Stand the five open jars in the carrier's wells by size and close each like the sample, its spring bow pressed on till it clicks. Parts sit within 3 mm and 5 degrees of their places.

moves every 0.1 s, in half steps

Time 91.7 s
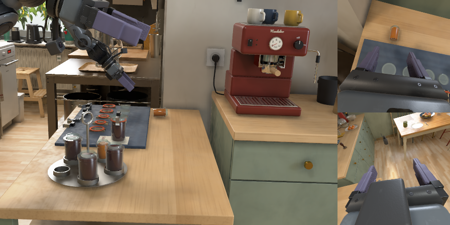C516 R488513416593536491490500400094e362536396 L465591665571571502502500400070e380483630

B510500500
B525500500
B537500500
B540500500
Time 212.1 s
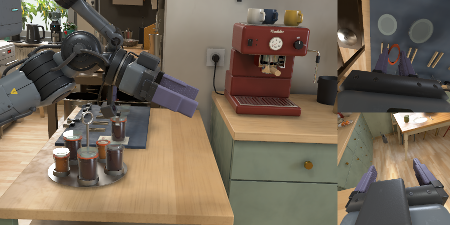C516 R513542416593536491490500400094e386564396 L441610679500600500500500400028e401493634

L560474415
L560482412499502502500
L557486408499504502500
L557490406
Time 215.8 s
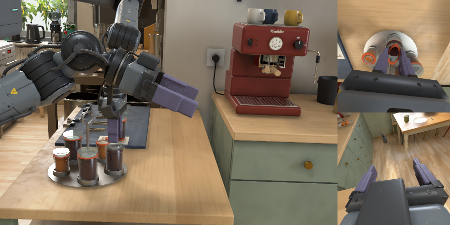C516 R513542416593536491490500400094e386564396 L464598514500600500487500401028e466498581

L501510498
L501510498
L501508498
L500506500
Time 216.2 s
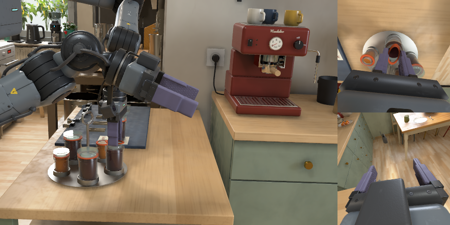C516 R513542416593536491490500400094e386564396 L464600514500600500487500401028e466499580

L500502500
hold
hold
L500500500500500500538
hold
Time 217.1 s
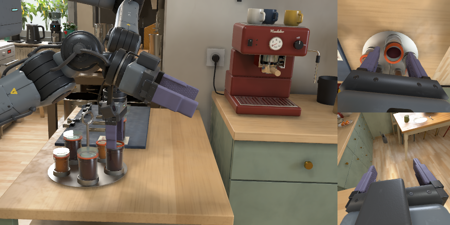C516 R513542416593536491490500400094e386564396 L464600514500600500487500401066e466500580

hold
hold
hold
hold
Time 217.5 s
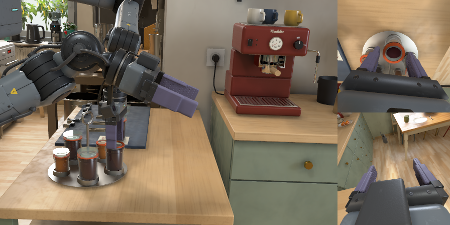C516 R513542416593536491490500400094e386564396 L464600514500600500487500401066e466500580

hold
hold
hold
hold
L504490505
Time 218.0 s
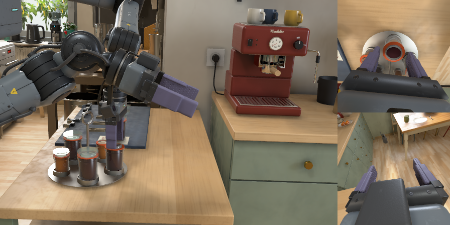C516 R513542416593536491490500400094e386564396 L464600514500600500487500401066e466500580

L507482514500502500500
L519480536500504500500
L532484561500504500508
L539492583500506500500
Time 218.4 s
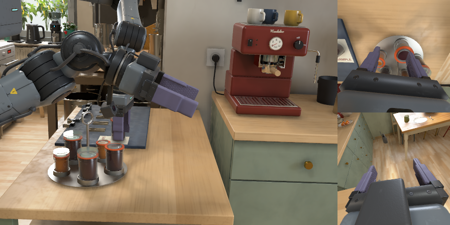C516 R513542416593536491490500400094e386564396 L469596524500600500484500401066e464496588

L543498592500508500500
L542504597500508500500e459482566
L538508599500506500500e458482561
L533508600500506500500e456486557
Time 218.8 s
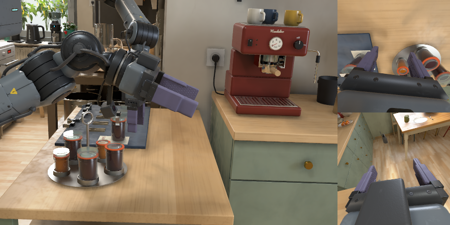C516 R513542416593536491490500400094e386564396 L478597546500600500479500402074e455492603

L527510601500508500500e453492553
L524510602500508500500e453490550
L520510604500508500500
L516508604500506500500
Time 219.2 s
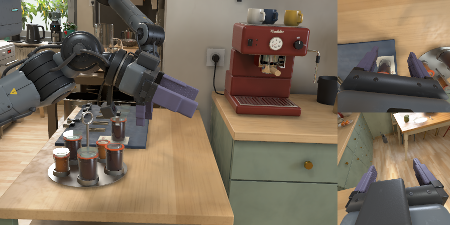C516 R513542416593536491490500400094e386564396 L484599569499600499473499404074e444490614

L510508605500506500500
L504510603500508500500
L499510604501508498500
L494508604501506498500
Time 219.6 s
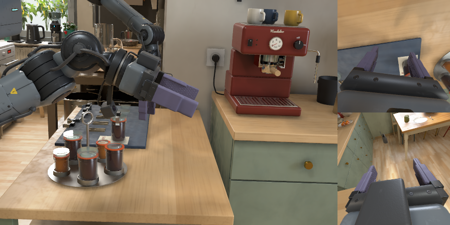C516 R513542416593536491490500400094e386564396 L484601592500600500467499405074e434490622

L489508605500506500500
L484510602500508500500
L478510603500508500500
L472508601500508500500
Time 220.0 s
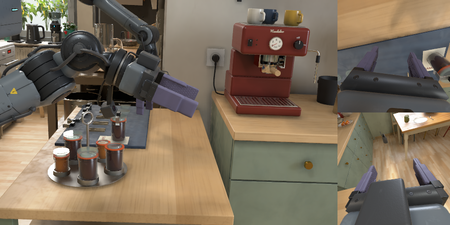C516 R513542416593536491490500400094e386564396 L480603615499600499462499408074e424490628

L469508599502506501500
L464510599502506501500
L459510595500508500500
L455510595501508498500
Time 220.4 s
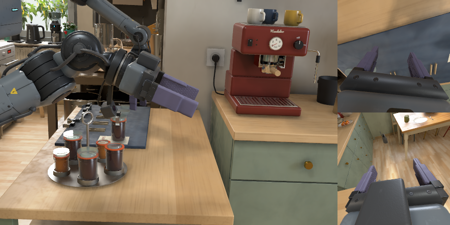C516 R513542416593536491490500400094e386564396 L472606637499600500457499410074e415491631

L453510594501506498500
L448510590500506500500
L446512587500508500500
L449516579500506500500
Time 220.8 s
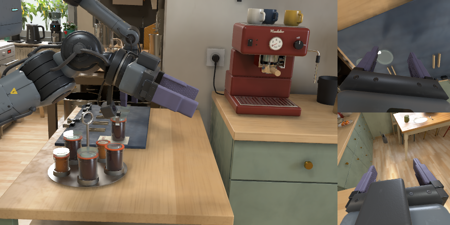C516 R513542416593536491490500400094e386564396 L461608657499600500452499412074e408491633

L456520564500506500500
L471520541
L487518520
L496510507
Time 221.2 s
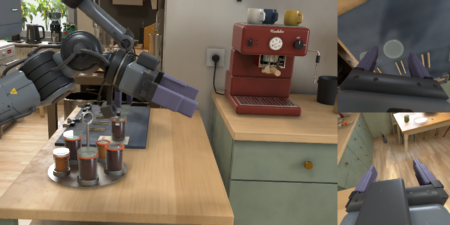C516 R513542416593536491490500400094e386564396 L455612665499600499450499413074e408493633

hold
L500500500
hold
L500502500
L500506500
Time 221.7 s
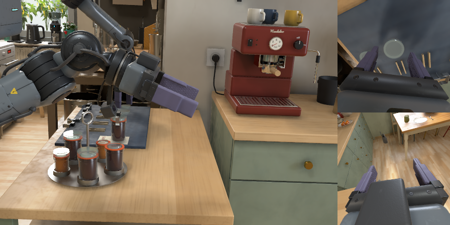C516 R513542416593536491490500400094e386564396 L455613665499600500450499413074e408494633

L500514500
L501526498
L499532497
L498526499
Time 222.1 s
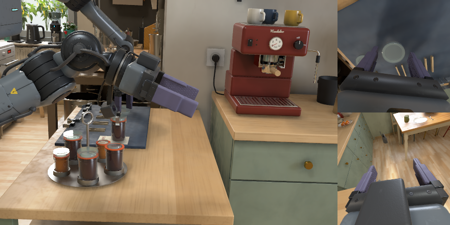C516 R513542416593536491490500400094e386564396 L455618664499600499450499413074e411496632

L500518500
hold
L502502501
hold
L500500500500500500495
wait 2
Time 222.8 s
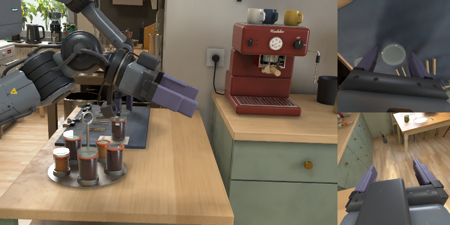C516 R513542416593536491490500400094e386564396 L455620665499600499450499413074e413497631

hold
hold
L500500500500500500495
hold
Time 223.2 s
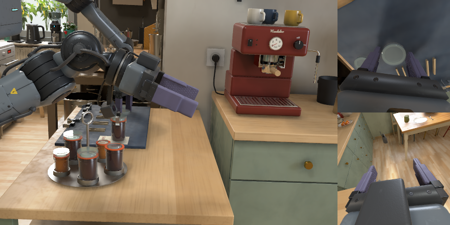C516 R513542416593536491490500400094e386564396 L455620665499600500450499413064e413497631

L500500500500500500495
hold
L500500500500500500495
hold
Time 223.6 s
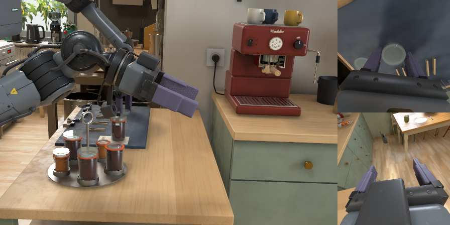C516 R513542416593536491490500400094e386564396 L455620665499600499450499413057e413497631

hold
hold
L500500500500500500495
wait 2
L500488500
L502476497
L513468484
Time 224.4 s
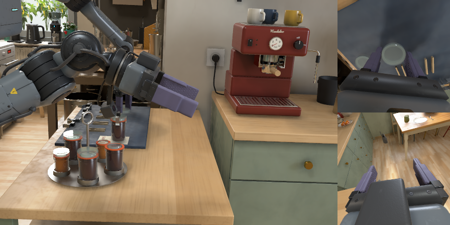C516 R513542416593536491490500400094e386564396 L455617664499600500450499413057e411496632

L525464466
L542466439500498500500
L554472421
L556480410500498500500
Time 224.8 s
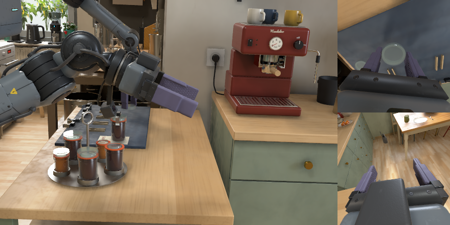C516 R513542416593536491490500400094e386564396 L464610652500600500451500413057e410493632

L553484408
L550486406500498500500
L547488402
L542488399499498502500
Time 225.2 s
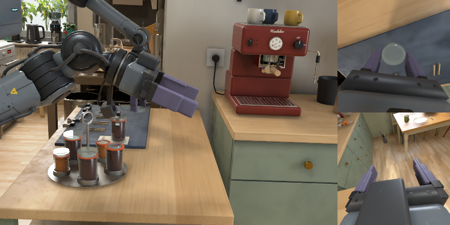C516 R513542416593536491490500400094e386564396 L475607631500600500452500412057e416492630

L538488398499496502500
L532490399500496500500
L527490396
L521488394500498500500
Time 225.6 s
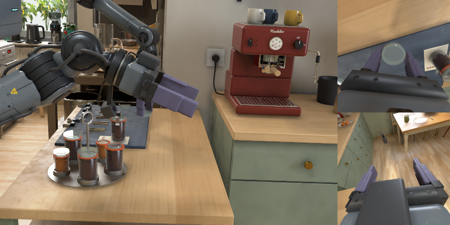C516 R513542416593536491490500400094e386564396 L482604608499600500454500411057e425493627

L517486394
L511488392499498502500e545498475
L505488393
L501488393500498500500
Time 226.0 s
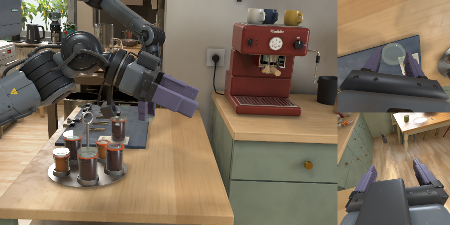C516 R513542416593536491490500400094e386564396 L485602584499600500456500410057e435494621

L494488391500496500500
L488488394
L485488395498498499500
L480488396e549502453
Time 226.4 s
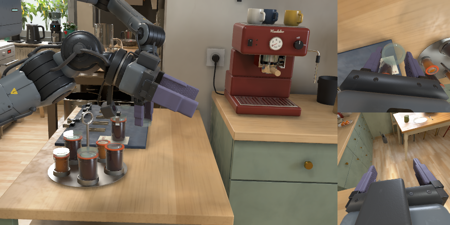C516 R513542416593536491490500400094e386564396 L482599560500600500458500409057e445496613

L473488394500498500500
L470488397500496500500
L463490399
L460490400499498502500
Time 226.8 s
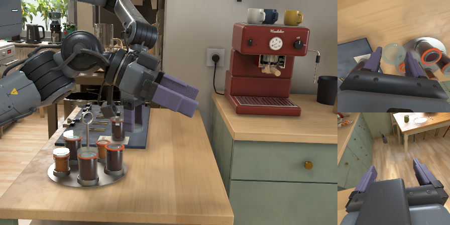C516 R513542416593536491490500400094e386565396 L475596537500600500460500408057e455498601

L459490402499498502500e548498426
L458496411500498500500e547488421
L463502425500498500500
L472510451
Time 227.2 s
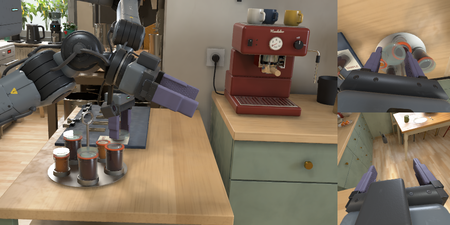C516 R513542416593536491490500400094e386564396 L466596517499600500461499408057e465498585

L483514475
L494508491
L499502497
hold
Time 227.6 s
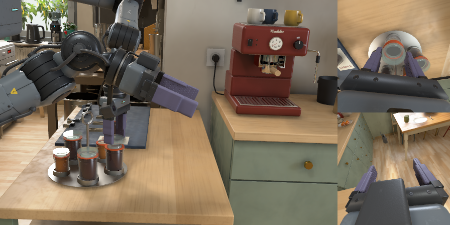C516 R513542416593536491490500400094e386564396 L464597514499600499461499408057e466500581

hold
hold
L499506502
L499510502
L500512500
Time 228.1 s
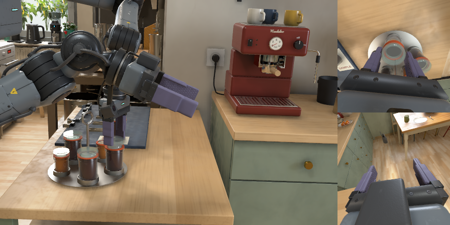C516 R513542416593536491490500400094e386564396 L464599514499600499461499408057e466500581

L502510501
L502510501
L500508500
L501508498
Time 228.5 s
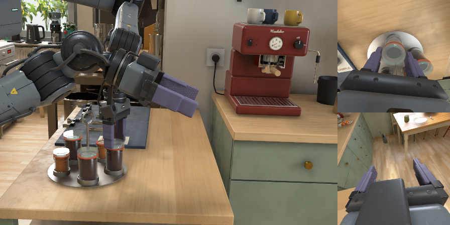C516 R513542416593536491490500400094e386564396 L464601514499600499461499408057e465502581

hold
L500500500
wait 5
L500500500500500500512
hold
hold
hold
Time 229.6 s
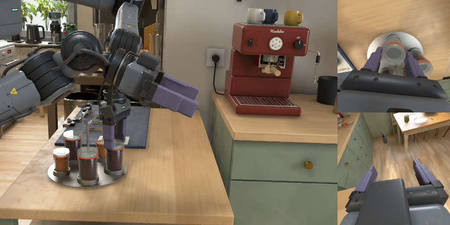C516 R513542416593536491490500400094e386564396 L464601514499600499461499408057e465502581

hold
hold
hold
hold
L499488502
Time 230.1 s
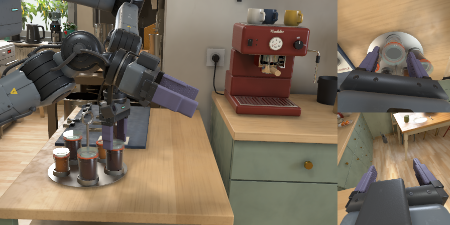C516 R513542416593536491490500400094e386564396 L464601514499600499461499408069e465502581

L501476506
L512468522501498498500
L521468540501496498495
L529482565502494501500
